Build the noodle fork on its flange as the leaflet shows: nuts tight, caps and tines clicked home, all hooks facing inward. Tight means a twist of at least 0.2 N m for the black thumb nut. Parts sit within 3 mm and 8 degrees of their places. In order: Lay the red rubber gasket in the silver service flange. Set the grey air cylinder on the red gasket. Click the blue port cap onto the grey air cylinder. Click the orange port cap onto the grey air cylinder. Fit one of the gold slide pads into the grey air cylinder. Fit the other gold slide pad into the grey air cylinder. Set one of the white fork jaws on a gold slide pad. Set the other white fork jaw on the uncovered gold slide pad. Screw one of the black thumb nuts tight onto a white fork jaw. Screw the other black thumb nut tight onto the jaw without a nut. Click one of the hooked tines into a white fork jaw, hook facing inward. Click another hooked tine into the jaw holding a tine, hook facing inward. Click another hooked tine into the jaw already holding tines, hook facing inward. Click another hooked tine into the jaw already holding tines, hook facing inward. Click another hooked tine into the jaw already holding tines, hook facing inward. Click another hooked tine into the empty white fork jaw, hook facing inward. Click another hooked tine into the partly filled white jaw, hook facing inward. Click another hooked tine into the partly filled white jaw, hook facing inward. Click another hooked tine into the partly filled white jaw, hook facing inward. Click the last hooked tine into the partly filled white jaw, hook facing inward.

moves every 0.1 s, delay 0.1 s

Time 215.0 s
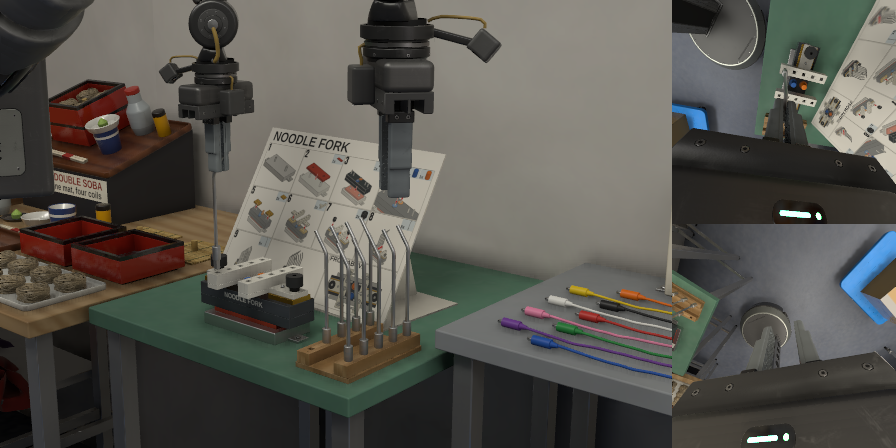C514 R513554496499600500517500402028e481473446 L454575629500600500566500575004e435482682

L500505500
L499506500
L499506500
L500505500
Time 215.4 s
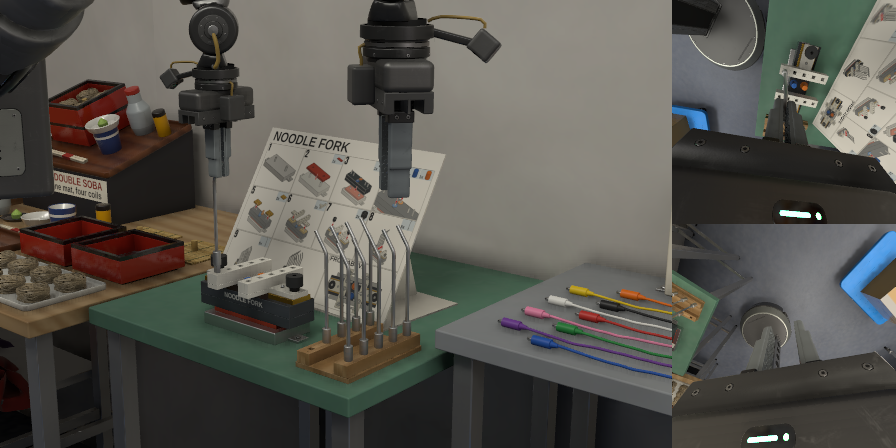C514 R513554496499600500517500402028e481473446 L454577629500600500567500575004e436483682

L500505500
L500505500
L500505500
L500505500
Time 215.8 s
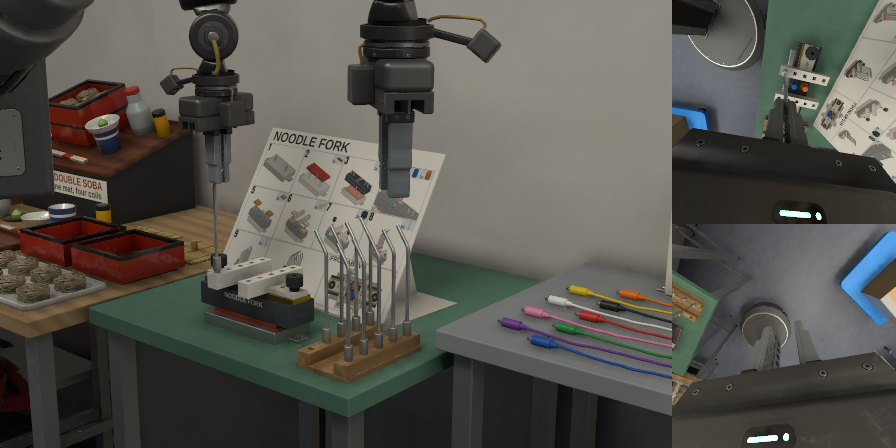C514 R513554496499600500517500402028e481473446 L454579629500600500567500574004e436485682

L499507500
L499509500
L500510501
L501500502
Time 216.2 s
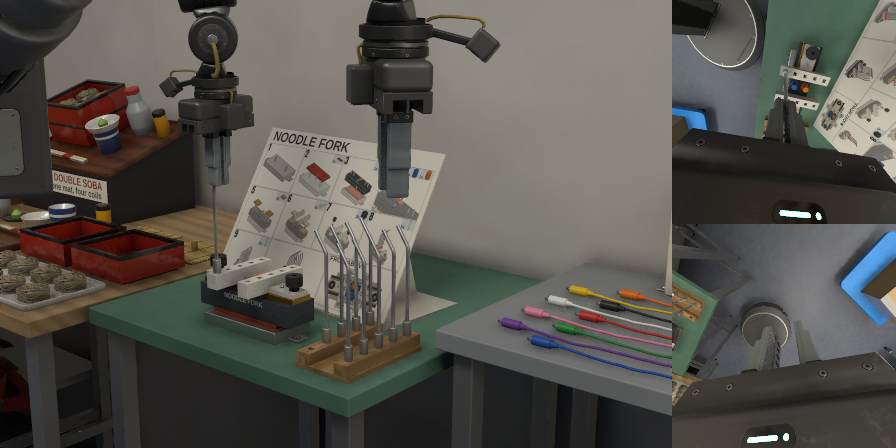C514 R513554496500600500517500401028e481473446 L454579628500600501567499574004e437485681

L501500502
hold
hold
hold
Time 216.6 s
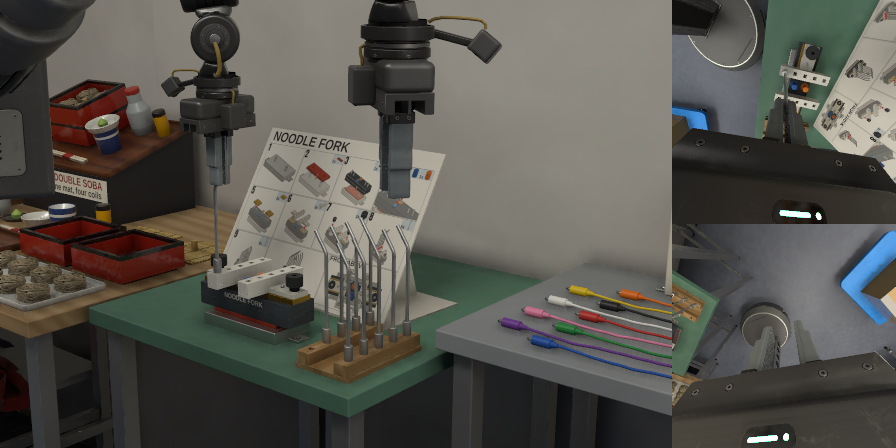C514 R513554496499600500517500402028e481473446 L454579629500600500567500574004e437485682

hold
L499501501500500500510
L499501501500500500509
hold
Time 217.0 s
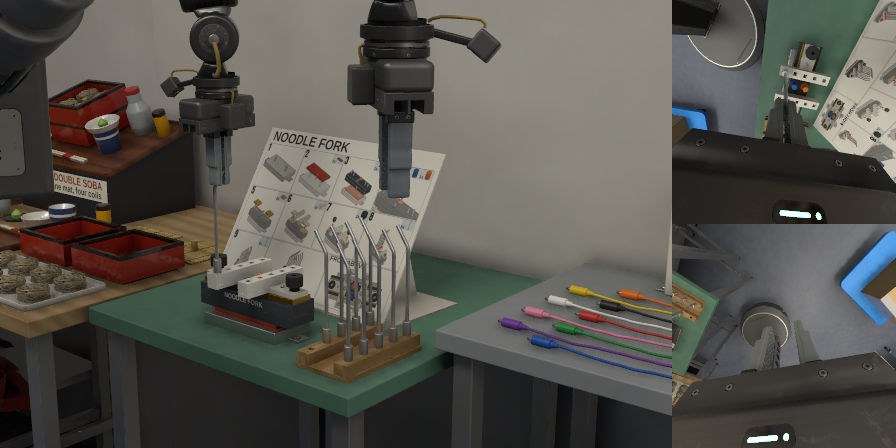C514 R513554496499600500517500402028e481473446 L454579629500600500567500574014e437486682

hold
L500497499
L500490499
L500482500
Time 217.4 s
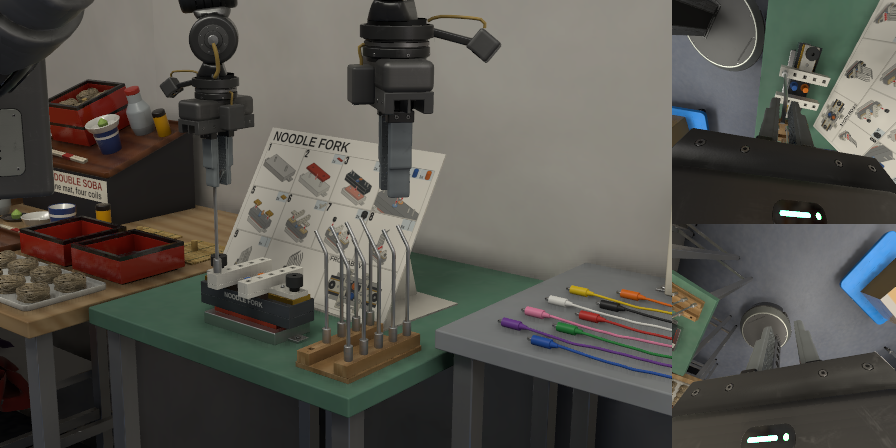C514 R513554496499600500517500402028e481473446 L454579629500600500567500574013e436484682

L501479500
L502482498500500500507
L507491494
L514500490
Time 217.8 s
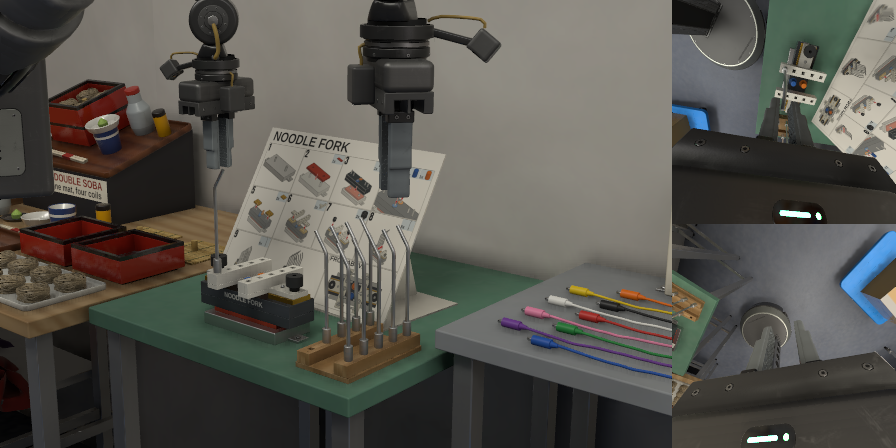C514 R513554496499600500517500402028e481473446 L454571628500600500567500574013e435480681

L522508485500499501500
L529513480
L537517474500499500500e528511470
L543520469
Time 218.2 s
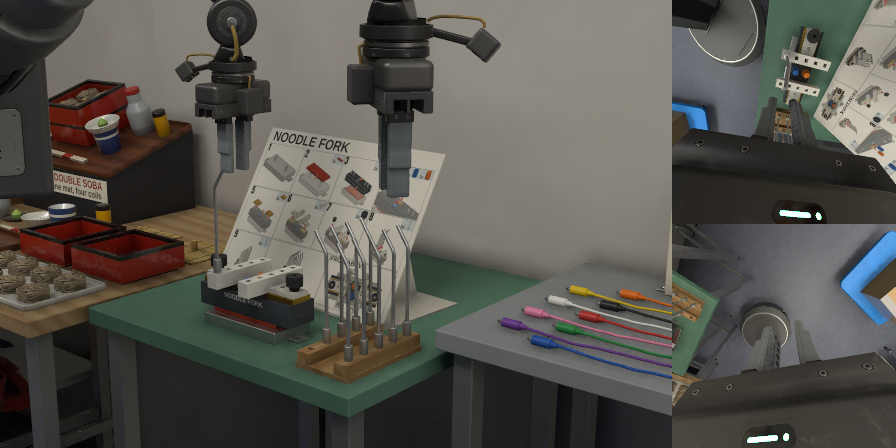C514 R513554496499600500517500401028e481473446 L464575622499600500566500575020e444483672

L546521467500499499500
L546520468
L542518471500499499500
L534516476
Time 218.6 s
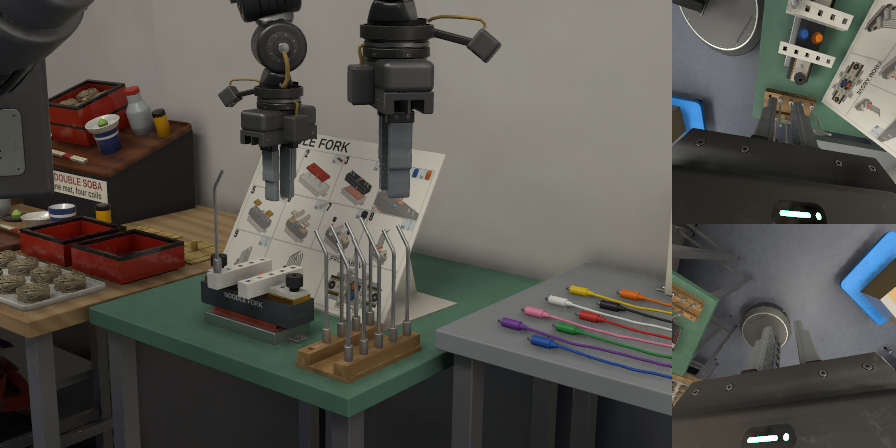C514 R513554496499600500517500401028e481473446 L482583609499600500565500576020e455491656

L525512482
L517507488
L509503494
hold
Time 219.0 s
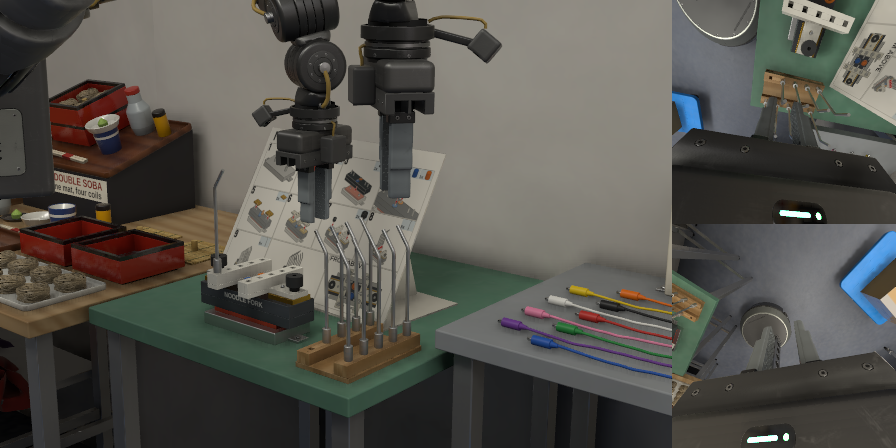C514 R513554496499600500517500402028e481473446 L492587602499600500565500576020e459494648

hold
hold
hold
L500511500e501504500
